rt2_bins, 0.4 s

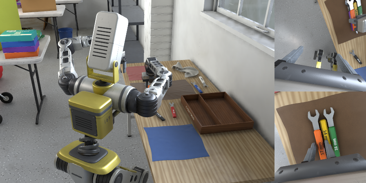R 602 29 28, 16 12 -98, 61 -79 0, 30. L 439 187 197, 0 0 -100, 0 -100 0, 110. Base. Camera -884 -681 866, 78 42 -47, 48 -88 0

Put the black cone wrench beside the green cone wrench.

0 127 128 133 128 128 129 174 128 128 128 128 128 128 0 128 128 128
